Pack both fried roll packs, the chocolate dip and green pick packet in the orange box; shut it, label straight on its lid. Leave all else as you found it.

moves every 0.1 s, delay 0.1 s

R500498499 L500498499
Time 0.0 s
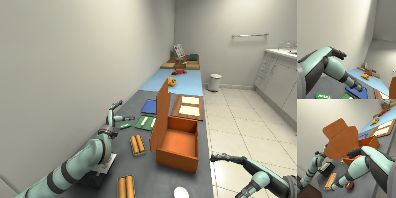C527 R543578294401515492493504600081t513490603i518589604m503590605e616603213 L470571362569511571561544434081t513510603i518411604m503411605e398600274 E511513

L500498499501500500500
L502493500503502499500
R499499499 L505486501507504499500e503498504
L510479501511507499500e503495507
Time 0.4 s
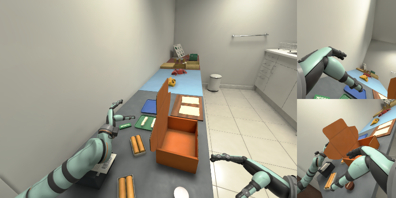C527 R544578294401515492493504600081t513490603i518589604m503590605e616603213 L471569363571508570560545434081t513510603i518411604m503411605e398600275 E511513

L515475500514511499500e505495509
L520474499515515501500e506494510
L525476497514519504500e508493512
L529483495512522508500e508491513
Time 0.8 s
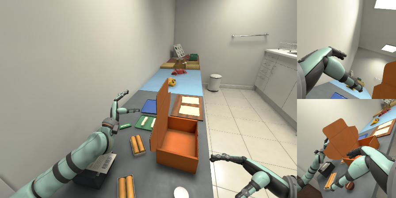C527 R543578294401515492493504600081t513490603i518589604m503590605e616603213 L479558363583495556547559435081t513510603i518411604m503410605e400597278 E511513

L531494496507524513500e509490514
L530507500501524519500e511489515
L524521505494520524500e511488515
L515533512486515528500e511485515
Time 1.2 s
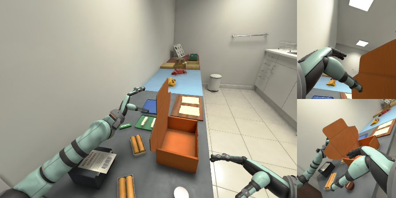C527 R543578294401515492493504600081t513490603i518589604m503590605e616603213 L493559361596513524508570429081t513510603i518411604m503410605e404593284 E511513

L502542520480506531500e511484515
L488546526476497532500e510483515
L473544531474488532500e510482514
L460539532475481530500e510483513
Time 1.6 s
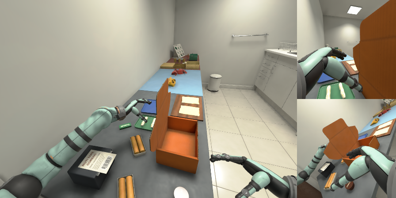C527 R543578294401515492493504600081t513490603i518589604m503590605e616603213 L492580371581558507479540411081t513510603i518411604m503410605e408587290 E511513

L451531530478475527500e510484511
L447522526482472524500e509485510
L448513520486472520500e509486509
L453507514490474517500e508489507
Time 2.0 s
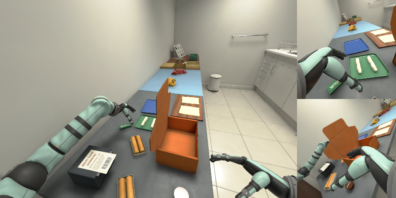C527 R543578294401515492493504600081t513490603i518589604m503590605e616603213 L470595384551586508506506400081t513510603i518411604m503410605e411580295 E511513

L462502510494478513500e507491506
L473499506496485509500e506494505
L485498502498492506500
hold
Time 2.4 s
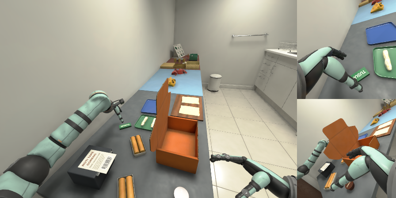C527 R543578294401515492493504600081t513490603i518589604m503590605e616603213 L454596388534594511533499406081t513510603i518411604m503410605e413576297 E511513

hold
hold
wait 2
L500497498
L499496498
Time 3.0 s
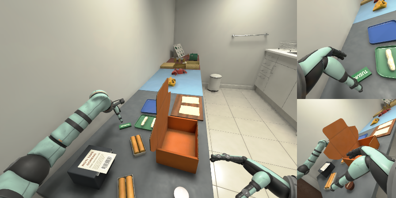C527 R543578294401515492493504600081t513490603i518589604m503590605e616603213 L454596388532594512534500406081t513510603i518411604m503410605e413576297 E511513

L499497498
hold
L500498499500499500500
L500498499
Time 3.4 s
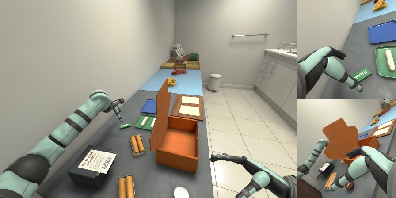C527 R543578294401515492493504600081t513490603i518589604m503590605e616603213 L454596388532594512534500406081t513510603i518411604m503410605e413576297 E511513

R499497499500500502500
R496492498498499506500e499500504
R491485497495497511500e499499507
R488477497493496516500e497501511
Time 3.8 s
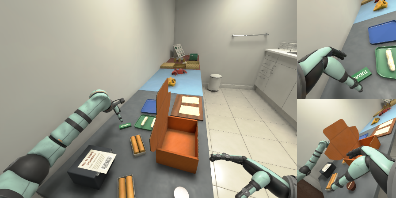C527 R543577294401511492492505600081t513490603i518589604m503590605e616603213 L454596388532594512535500406081t513510603i518411604m503410605e413576297 E511513

R486470497490495522500e496502513
R485465497485493528500e496502516
R486460498481490532500e494502518
R489457500477488536500e493502520
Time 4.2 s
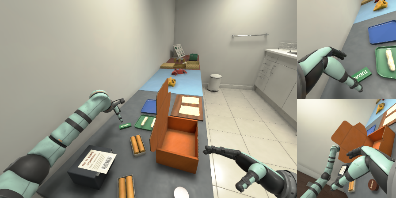C527 R537564293404477484480517597081t513490603i518589604m503590605e615603218 L454596388532594512535500406081t513510603i518411604m503410605e413576297 E511513

R492457504471486538500e492501522
R494460509466483540500e491501524
R494465514461481540500e490500526
R492474520455478539500e489499527
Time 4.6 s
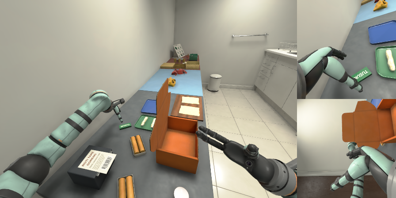C527 R534544295436424489446534577081t513490603i518589604m503590605e612603228 L454596388532594512535500406081t513510603i518411604m503410605e413576297 E511513

R487485524450476537500e489497528
R480497526447474534500
R471510525444473530500
R462521520441473525500e489489528
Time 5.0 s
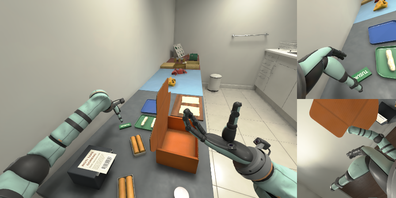C527 R530537307481411541407530522081t513490603i518589604m503590605e607602239 L454596388532594512535500406081t513510603i518411604m503410605e413576297 E511513

R454530510439473519500e489488527
R449538498439473514500e489486526
R448543485440475508500e490484525
R450545473443477502500e491483525
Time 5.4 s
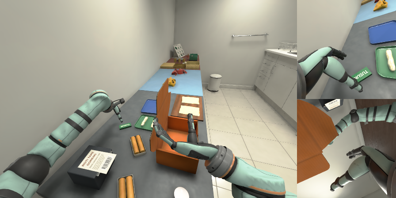C527 R510552314474469591405493470081t513490603i518589604m503590605e601599251 L454596388532594512535500406081t513510603i518411604m503410605e413576297 E511513

R455544462446479497500e491482524
R464540455449481493500e492481521
R473535451454483490500e493481519
R482530450460486488500e493483517
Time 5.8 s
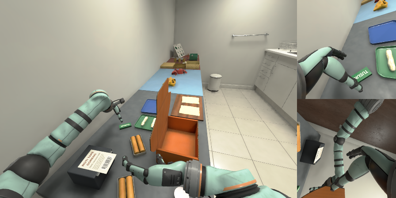C527 R490574299447542574416464461081t513490603i518589604m503590605e596594260 L454596388532594512535500406081t513510603i518411604m503410605e413576297 E511513

R489525453466488487500e493486514
R495519459472490487500e493488512
R499514466478492488500e494490509
R500509473483494491500e495492507
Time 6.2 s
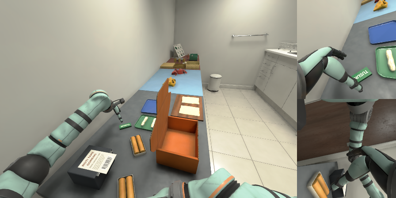C527 R485587278450580532415460466081t513490603i518589604m503590605e593588266 L454596388532594512535500406081t513510603i518411604m503410605e413576297 E511513

R501504482489496494500e497495505
R501502490494498496500e498498502
Re499499500
hold
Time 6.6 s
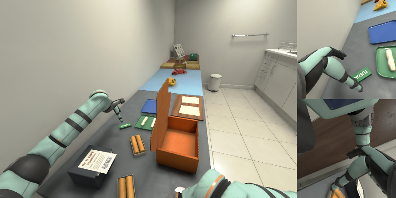C527 R485591269457589514413463468081t513490603i518589604m503590605e591586268 L454596388532594512535500406081t513510603i518411604m503410605e413576297 E511513

hold
hold
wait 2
R501497498
hold
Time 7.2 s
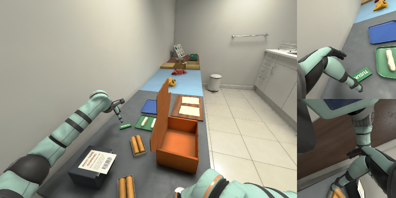C527 R485591269457589514413463468081t513490603i518589604m503590605e591586268 L454596388532594512535500406081t513510603i518411604m503410605e413576297 E511513

hold
hold
L503515500t500496501i500504501m500505500
L506530501
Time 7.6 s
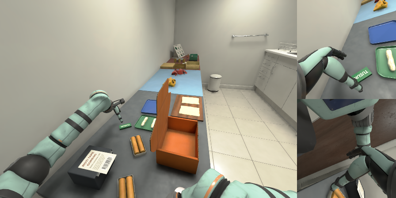C527 R485591269457589514413463468081t513490603i518589604m503590605e591586268 L454597388532594512535500406081t513510603i518411604m503411605e413576297 E511513

L507531501t500496501i500505501m500505500
L507526501t500494500i500506500m500505500
L506521500t500494500m500505500
L505516500i500504500m500505500
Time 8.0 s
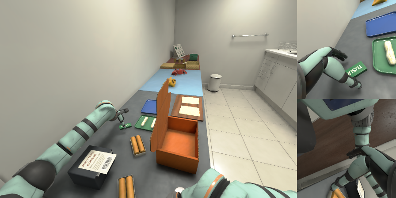C527 R485591269457589514413463468081t513490603i518589604m503590605e591586268 L457611389532594512535500406072t513503605i518419606m504418605e416581296 E511513

L503509499t500495500i500505500m500505500
Lt500494500i500505500m500505500
Li500504500m500505500
Lt500495500i500505500m500505500
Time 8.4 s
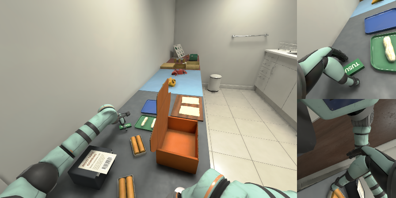C527 R485591269457589514413463468081t513490603i518589604m503590605e591586268 L458614389532594512535500406061t513497604i518425605m504422605e417583296 E511513

Lt500495500i500505500m500505500
Lt500495500i500505500m500505500
Lt500495500i500505500m499505500
Lt500496500i500505500m499505500
Lt500496500i500505500m500505500
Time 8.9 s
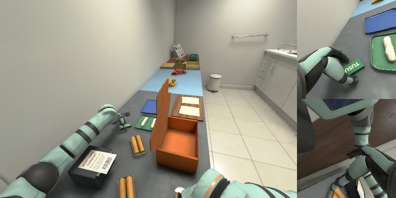C527 R485591269457589514413463468081t513490603i518589604m503590605e591586268 L457614389532594512535500406049t513491604i518431605m504428605e417583296 E511513

Lt500496500i500505500m500505501
Lt500496500i500505500m500505501
Lt500496500i500505500m500505500
Lt500496500i500505500m500505500
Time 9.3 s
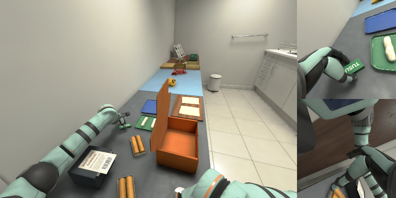C527 R485591269457589514413463468081t513490603i518589604m503590605e591586268 L457614389532594512535500406039t513486604i517437605m504432605e417583296 E511513

Lt500496500i500505500m500505500
Lt500496500i500505500m500505500
Lt500499500i500501500m500505500
Lt500501500m500505500
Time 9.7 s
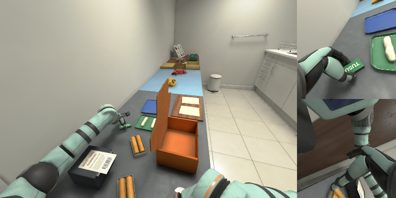C527 R485591269457589514413463468081t513490603i518589604m503590605e591586268 L457614389532594512535500406030t513483605i518442606m504437605e417583296 E511513

Lm499505500
Lm499505500
Lm500505500
Lt500498500i500502500m500499500
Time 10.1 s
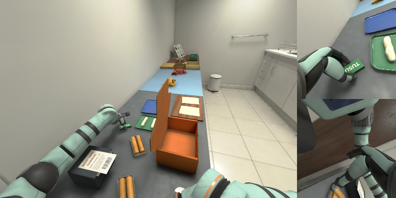C527 R485591269457589514413463468081t513490603i518589604m503590605e591586268 L457614389532594512535500406029t513484605i518442606m503443605e417583296 E511513

Lt500493499i500504499m500500499
Lt500489498i500506498m500501499
Lt500487498i500507498m500502500
Lt500492499i500505499 E501502
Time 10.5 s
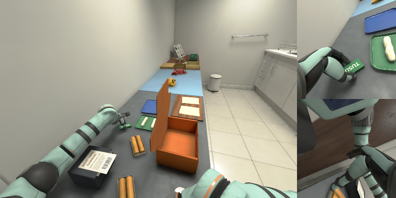C527 R485591269457589514413463468081t513490603i518589604m503590605e591586268 L458614389532594512535500406026t513483604i518444605m503443604e417583296 E511513

E506519
E515548
E525578
E530595
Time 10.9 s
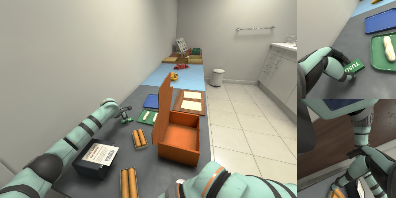C532 R487589270458589515412463470081t513490603i518589604m503590605e592584267 L461613391532594511533500406026t513482605i518444605m503444605e419582298 E512517

E529592
E521567
hold
hold
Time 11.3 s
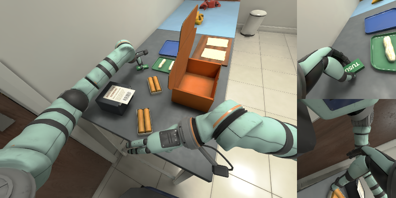C553 R492582276460589519409463480081t513490603i518589604m503590605e597577260 L482605399533594507522500402026t513482605i518444605m503444605e429574312 E519539

hold
hold
hold
hold
R499499502501500499500 L500496499
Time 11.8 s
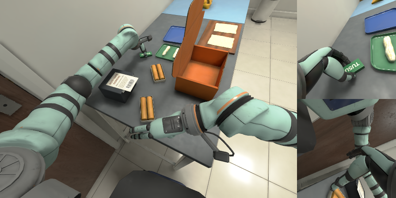C556 R493581277460589520409463482081t513490603i518589604m503590605e598576260 L484604400533594507520500402026t513482605i518444605m503444605e430573314 E520542

R496501517503502494500t500504501i500498501m500499500 L500484499
R493504533506505488500t500510503i500494502m500496501 L500471499
R492505540507506484500t500504501i500497501m500498500 L500463498
R492505541507506484500t500497500i500501500m500500499 L500460498
